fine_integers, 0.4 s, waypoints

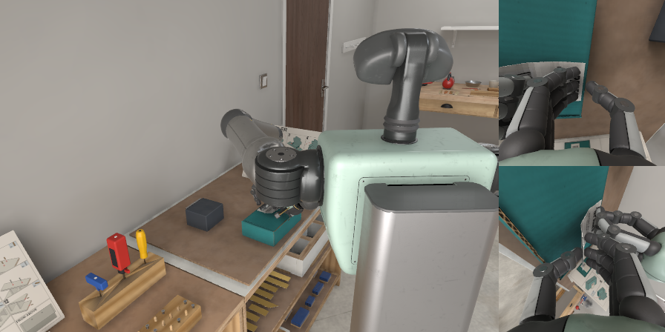R 614 204 926, 74 37 -56, 29 57 77, 0, tips 0 -6 142, 23 13 146, 0 10 143, -23 13 147. L 663 281 915, 6 11 -99, 52 84 12, 10, tips 0 15 145, 23 -12 146, 0 -12 146, -23 -12 145. Base. Camera -633 275 1654, 91 4 -40, 3 -100 -3
61417,20425,92619,8044,21734,9053,0,0,-629,14214,2303,1323,14638,0,1015,14290,-2303,1304,14670,66262,28121,91498,8535,29897,1835,1000,0,1545,14500,2303,-1245,14564,0,-1225,14553,-2303,-1205,14544,0,0,0

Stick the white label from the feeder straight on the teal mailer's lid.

61432,20372,92631,8050,21743,9044,3066,0,-3515,14288,2303,1457,14640,0,1412,14338,-2303,1438,14672,66281,28280,90827,8534,29917,1894,1511,0,1612,14533,2303,-1636,14769,0,-1737,14763,-2303,-1705,14745,35,-33,1
